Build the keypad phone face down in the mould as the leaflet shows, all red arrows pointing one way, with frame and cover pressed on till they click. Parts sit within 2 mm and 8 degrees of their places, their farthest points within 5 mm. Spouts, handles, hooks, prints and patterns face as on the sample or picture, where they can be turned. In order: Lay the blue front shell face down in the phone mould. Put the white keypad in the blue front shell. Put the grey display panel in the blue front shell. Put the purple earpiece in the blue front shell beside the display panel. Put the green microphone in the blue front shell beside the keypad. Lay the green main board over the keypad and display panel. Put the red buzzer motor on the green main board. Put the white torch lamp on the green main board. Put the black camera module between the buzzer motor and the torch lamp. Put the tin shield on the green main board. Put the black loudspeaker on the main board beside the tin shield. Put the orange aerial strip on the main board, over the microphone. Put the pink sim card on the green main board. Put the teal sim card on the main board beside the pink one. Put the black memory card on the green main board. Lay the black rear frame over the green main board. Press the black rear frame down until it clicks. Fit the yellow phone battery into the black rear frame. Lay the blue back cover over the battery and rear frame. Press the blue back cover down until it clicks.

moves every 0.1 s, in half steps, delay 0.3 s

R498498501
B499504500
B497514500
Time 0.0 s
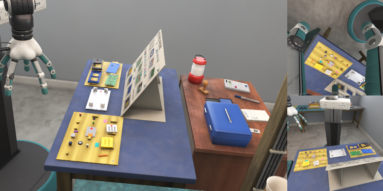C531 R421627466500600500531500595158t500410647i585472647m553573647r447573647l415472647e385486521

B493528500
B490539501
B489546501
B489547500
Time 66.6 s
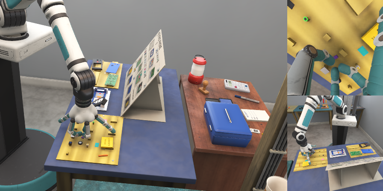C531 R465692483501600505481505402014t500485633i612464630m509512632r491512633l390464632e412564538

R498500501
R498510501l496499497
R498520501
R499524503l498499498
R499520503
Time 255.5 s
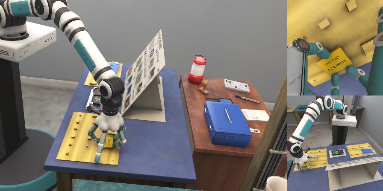C531 R490695476500600500600500506046t500469633i608465633m518525633r482525633l392465634e424583536

Ri495502504
R498490505i496501503m500499500
R497472510
R491462529
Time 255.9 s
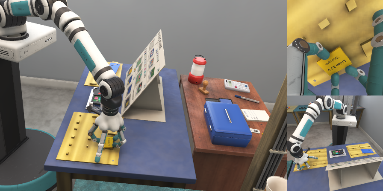C531 R490695476500600500600500506046t500469632i603467637m518525632r482525633l394466635e424583536

R483464561
R477474588500502500500
R475486600
R474496604501502502500
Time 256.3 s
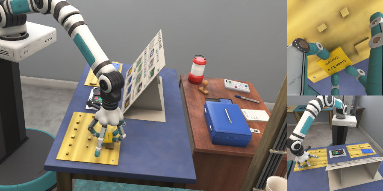C531 R489690481500600500600500506046t500469632i600467639m518525632r482525633l394466635e423578538

R473498605503504501500
R473498605
R474498602502502499500
R474498602500502500500
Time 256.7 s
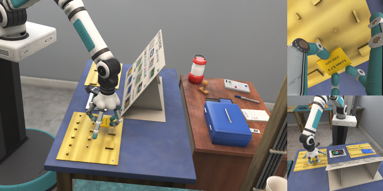C531 R484688505500600500600500504046t500469632i600467639m518525632r482525633l394466635e419560551

R474498602500504500500
R474498602
R473498600503502501500
R475498593503502501500
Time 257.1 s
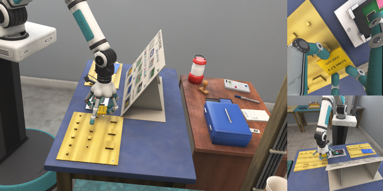C531 R478688527500600500600500502046t500469632i600467639m518525632r482525633l394466635e417551561

R477500582502502499500
R483506561
R490514537
R494514519
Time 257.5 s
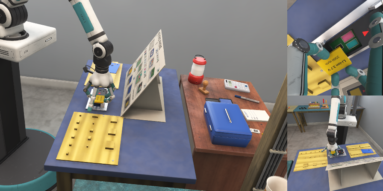C531 R474688546500600500600500500046t500469632i600467639m518525632r482525633l394466635e415546569

hold
Rt500501500m500498499r501497498l501500500
hold
hold
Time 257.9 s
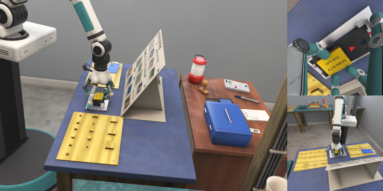C531 R472690553500600501600500500046t500469632i600467639m518525632r482525633l394466635e415545573

Rt500502499m500499500r501498499l504501503
hold
R497498497
hold
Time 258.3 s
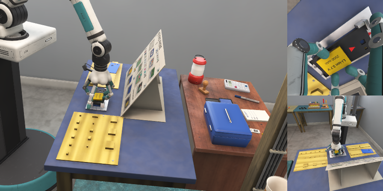C531 R472690553500600501600500500045t500468633i600467639m518524632r483524632l396466636e415545573

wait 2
R498500501
R498502501502502499500
R497506499
R499508498
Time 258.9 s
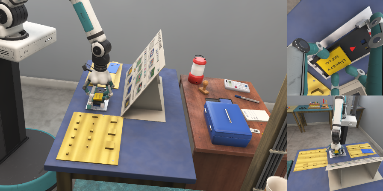C531 R472690553500600501600500500045t500468633i600467639m518524632r483524632l399467639e415545573

R499506498
hold
hold
Rr500499500
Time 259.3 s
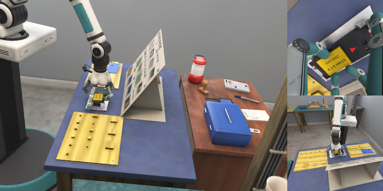C531 R472692553500600502600500499045t500468633i601467639m518524632r483524632l399467639e416546572

Rt500501500i499500500m500499500
Rt500500501i500500501m500501500r500501500
Rt500499500m501501500
Rt500499501r499501500
Rt500498502i499500500m501501501r499501501
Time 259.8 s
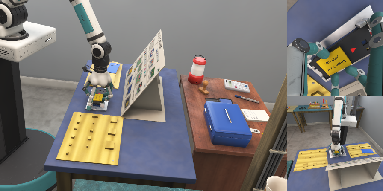C531 R472692553500600502600500499045t500468633i601467638m518524632r483524632l399467639e416547572

Ri498501501m501501501
Ri499500500r499501501
hold
Rt500499500
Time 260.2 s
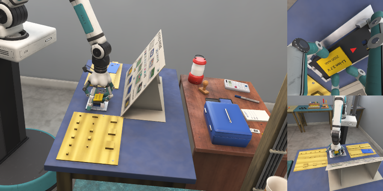C531 R472692553500600502600500499048t500466634i602467638m519525633r482525632l399467639e416547572

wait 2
R497492499t500497502i499500501m501502503r499502503
R497486499t500497501m502503504r498503504
R497488499t500498503i500500501r498502504l499500499
Rt500500502i506498496m501502503r498502503l494498495
Ri508498493l491497493
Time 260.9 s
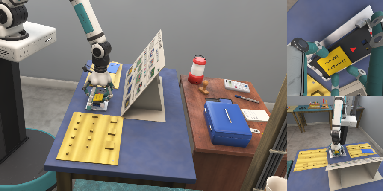C531 R472691553500600502600500499052t500465635i602467638m520527635r481527634l399467639e416546572

Ri506498495l491497493
R498496501i506498494l493498495
R496488501498500501500t500499501i505499496
R494482500496500501500i503499497l498499498
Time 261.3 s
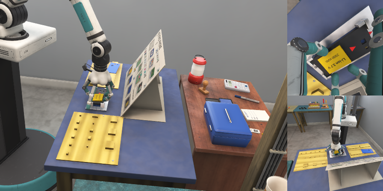C531 R472690553500600502600500499057t500464638i608465634m522530639r479530638l391465633e415546572

R494486500
hold
Ri501500499
Rt500502498m499499498r501499498l499500499
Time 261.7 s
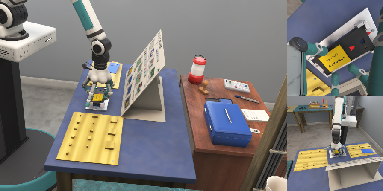C531 R471688553500600500600500499057t500463638i612464630m522530639r479530638l389464631e414544573

Rt500506494m497496494r503496494
Rt500509495m496494495r505493495
Rt500510497m495492497r505492497
Rm494491499r506491499
Rt500504499m496495499r503495499
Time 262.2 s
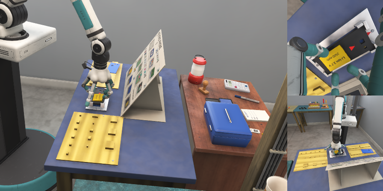C531 R471688553500600500600500499050t500467635i613464629m519527635r481527634l389464631e413544573

Rt500502499m496495499r503496499
Rt500503500m497496500r503496500
Rt500505500
Rt500506497i498500502m497496497r503496497l499500499
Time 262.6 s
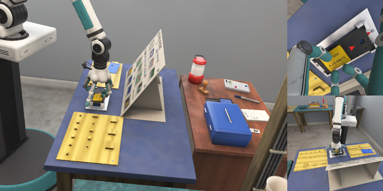C531 R471688553500600500600500499030t500476633i613464629m513518633r486518632l389464631e413544573

Rt500501500i500499500m499499500r501499500l498499498
Rt500501499i500499500m499498499r501499499
Rt500507496i497501503m496494496r504494496l501500500
R499508498t500500501i500501500m500501500r500501501l499500499
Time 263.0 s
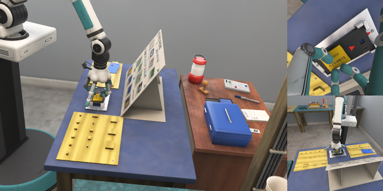C531 R471688553500600500600500499020t500481631i612463630m510514632r490514631l389464631e413544573

R498516501i501500499l498500498
R498520501
R497518499t500497501m502503501r498503501
R497516499m502502501r498502500
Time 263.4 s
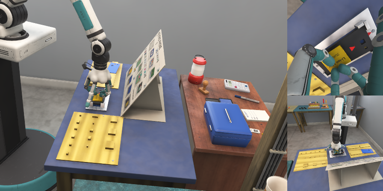C531 R471690553500600500600500499018t500482632i612464630m509513631r490514632l390464632e415545573

R496514499m503502501r497502501l496498496
Rt500497502m502501501r497502502
Rr497503502l497499497
Rm502501501l500500499
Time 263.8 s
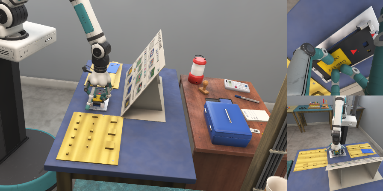C531 R471693553500600500600500499022t500481631i613463629m511516632r489515631l389464631e417547572

Rt500496503m502502502
R497502499t500494503m503504502r496504502l498500498
R497488499t500493503r496505503l498499498
R497476499t500493503m504504502r496505503l498499498
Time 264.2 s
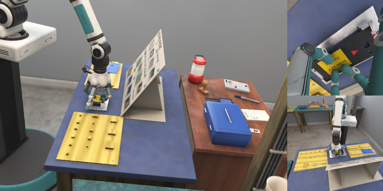C531 R471693553500600500600500499023t500481631i613463629m512516632r488516631l390464632e417547572

R497478499t500497501m502502501r499502501l496499496
Rt500502499m500500499r501499499
Rm499499499
R500498500
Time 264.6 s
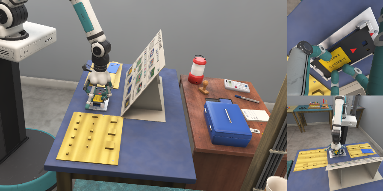C531 R471690553500600500600500499035t500474634i613463629m515520633r484521634l390464632e415545573

Rr501499499
hold
R497492499
R497482499
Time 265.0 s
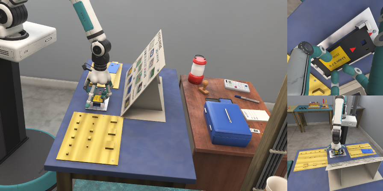C531 R471690553500600500600500499031t500476633i613463629m514519633r486519633l389464631e415545573

R497474499
R497468499
R497474499
R499486498
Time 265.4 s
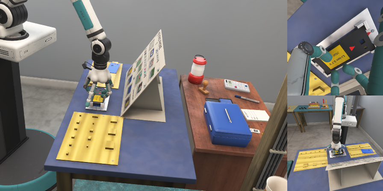C531 R471687553500600500600500499031t500476633i613463629m514519633r486519632l389464631e413543574

R498496501
hold
hold
Rt500498502m501502502r499502502
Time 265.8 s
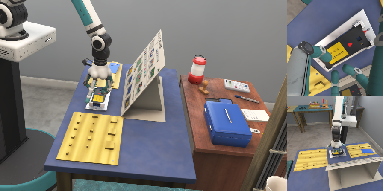C531 R471683553500600500600500499031t500476633i613463629m514519633r486519632l389464631e411542574

Rt500484511m509513511r491513511
Rt500462516m524533517r476533517
Rt500444511m531542512r469542512
Rt500452502m527538503r473538503
Rt500471497m518525497r482525497
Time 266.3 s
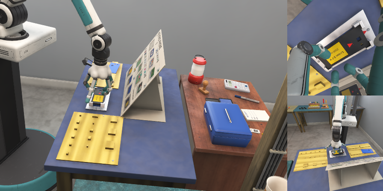C531 R471683553500600500600500499049t500466641i613463629m519526640r481526640l389464631e411542575

hold
hold
hold
R499498511t500507500m498498500r502497500l498499498
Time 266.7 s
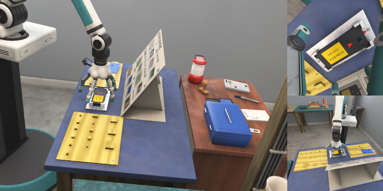C531 R471683553500600500600500499158t500411647i613463629m552571647r448571647l389464631e411542575

R501498523t500510500m496495500r504494500
R502498535t500512500m494492500r506492500
R502498544500502500500t500509499m494492499r506492499
R503498552t500507499m494492499r506492499
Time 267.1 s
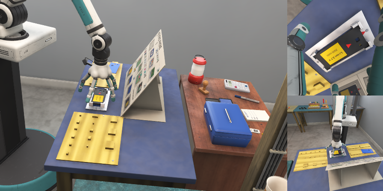C531 R472683555500600500600500499154t500416647i613463629m550570647r450569647l389464631e411542576

R505498558t500505500m494492500r506492500
R506498561499502498500t500504500m494492500r506492500
R505498564t500505500m494491500r506491500
R505498564502502499500t500507500m493491500r507491500
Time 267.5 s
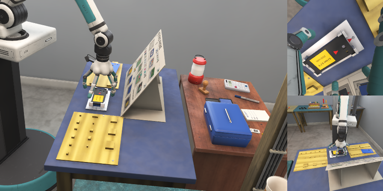C531 R473683566500600500600500498129t500427646i613463629m543559647r458558646l388464630e411541581

R505498564503502501500t500508500m493491500r507491500
R505500564502504499500t500508500m493491500r507491500
R505500564t500508500m494491500r506492500
R505498564500502500500t500508500m497496500r503496500
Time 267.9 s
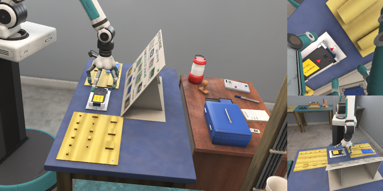C531 R475683581500600500600500496106t500435647i613463629m535548647r465548647l388464630e412541587

R505496564500502500500t500508500m498496500r502497500
R505498564502504499500t500505500
R504498562t500505500
R504498562500502500500t500501500
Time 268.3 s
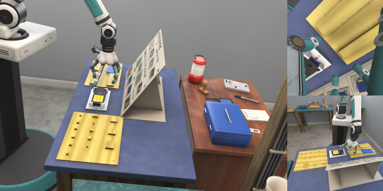C531 R476684593500600499600500494089t500444647i613463629m530541647r470541647l388464630e412541592

R505498564500502500500t500508499i498501502m495494499r504494499l501500500
R505498564502504499500t500501500i500501500m499500500r500499500l499499499
R504498562t500504500m498498500r502497500
R504498562500502500500t500499500i501500499m502503500r498502500l496499496
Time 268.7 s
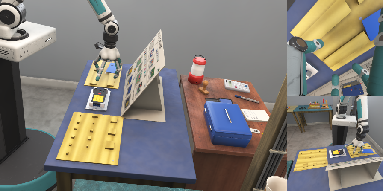C531 R478683607500600499600500492083t500449647i613463629m529539647r471540647l388464630e413542598

R507498563500502500500r499502500l498500498
R507498563502502499500t500499500
R504498562502502499500l497499497
R504498562500502500500
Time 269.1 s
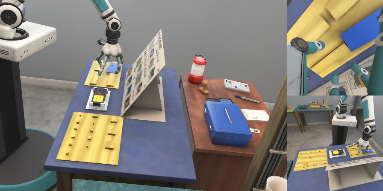C531 R479683621500600499599500490078t500452646i613464629m527538647r472538646l388464630e414543604

R504500560500502500500l497499497
R503504552
R502506544502502499500
R501512534
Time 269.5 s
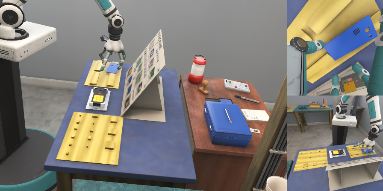C531 R481684635500600499599500488081t500451646i613464629m529540646r472539646l388464630e415546611

R502514525
R501514515
R498512507
R498506501
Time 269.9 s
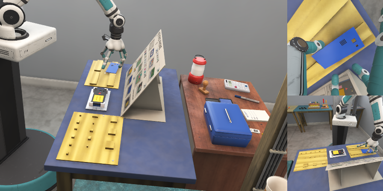C531 R482686644500600500599500487081t500451646i613464629m529540646r472539646l388464630e418549616

R497500499
hold
hold
R499512498
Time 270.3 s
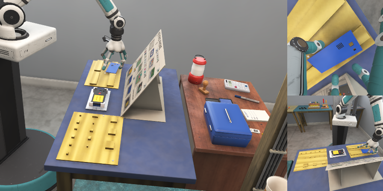C531 R482688645500600500599500487081t500451646i613464629m529540646r472539646l389464631e419551617

R499524498
R499526498
R499518498
R499510498
R499502498
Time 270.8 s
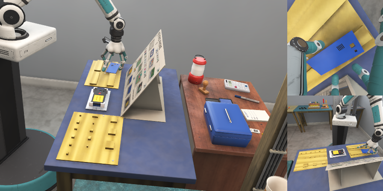C531 R482691645500600500599500487081t500451646i613464629m529540646r472539646l389464631e420552618

hold
hold
hold
Rt500501500m499499500r501499500l499499499
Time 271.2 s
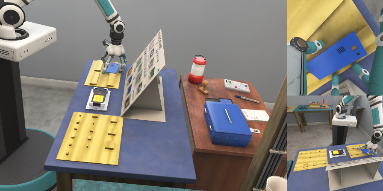C531 R482694645500600500599500487081t500451646i613464629m529540646r472539646l389464631e422554618

Rt500505500m497496500r503496500
Rt500508500m495493500r505493500
Rt500510500m494491500r506491500l499500499
Rt500502500m500499500r500499500
Rt500504499i497500502m498497499r502497499l501501501
Rt500505499i494501505m498497499r502497499l504501503
Rt500506499i494502505m497496499r503496499l505502504
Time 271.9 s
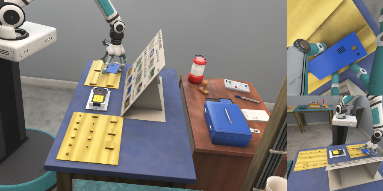C531 R482694645500600500599500487064t500460646i613464629m524533647r477532646l388463630e422554618

Ri494502505l505502504
Ri494502505m498496499r502496499l502501502
Ri494502504
Ri494502504l499499499
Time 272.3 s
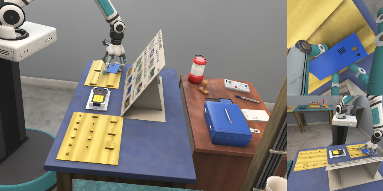C531 R482694645500600500599500487062t500461646i608465633m523532646r477532646l395466636e422554618

R497494499i494502504
R497490499
R496476495t500505498i495502503l499500499
R495462487i495501503
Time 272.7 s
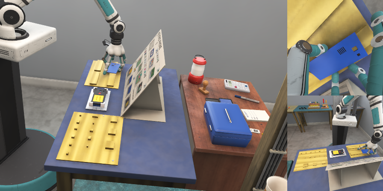C531 R482694645500600500599500487062t500461646i600467639m523532646r477532646l398467639e421554618

R494458458500498500500
R490464427
R489478407500498500500
R486490399500496500500
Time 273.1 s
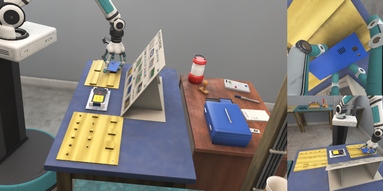C531 R482688643500600500599500488062t500461646i595469642m523532646r477532646l402468641e418549615

R485496395500496500500
R485496395498496501500
R487496395498494501500t500505499m499496499r501495499
R487498395498494501500
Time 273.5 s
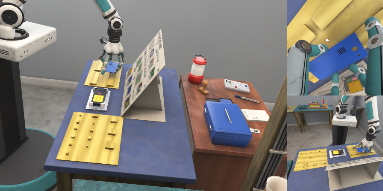C531 R480685623500600501599500490062t500461646i593469643m523532646r477532646l402468641e415544604

R486498397500494500500
R486498397
R485500395498496501500
R487498395498496501500
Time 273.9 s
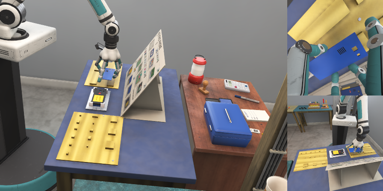C531 R478685603500600500600500493062t500461646i593469643m523532646r477531646l402468641e414542597

R486498397498496501500
R487498401497496499500
R488502411
R490508427500498500500
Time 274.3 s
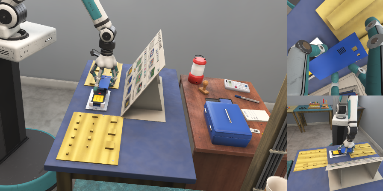C531 R475685578499600501600501497062t500461646i593469643m523532646r477531646l402468641e413542584

R492516452
R495518472
R496512489
hold
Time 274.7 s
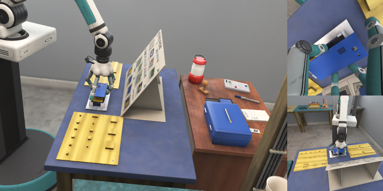C531 R472686560500600501600500499062t500461646i593469643m523532646r477531646l402468641e413543577

hold
hold
R497500499497498499500
R497502499
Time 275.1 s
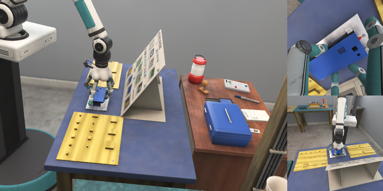C531 R472689558500600500600500499062t500461646i593469643m523532646r477531646l402468641e414544576

R498506501
R498506501
R497504499
Rm500496499
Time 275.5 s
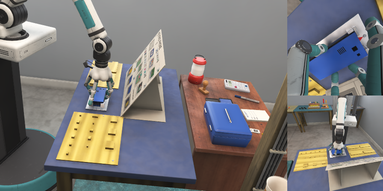C531 R472689558500600499600500500062t500461646i593469643m523532646r477531646l402468641e415544576

R497498499
hold
Rt500505499m499497500r501497500l497499498
Rt500502500m500499500r500499500l499500499
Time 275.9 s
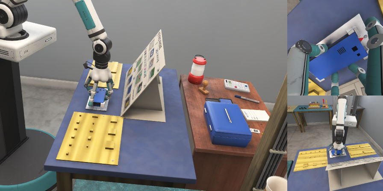C531 R472690558500600499600500500062t500461646i593469643m523532646r477531646l402468641e415545576

Rt500499500m500501500r500501500l499500500
hold
Rm501501500r499501500
Rt500499500l499500500
Rt500496500i501500499m502503500r498502500
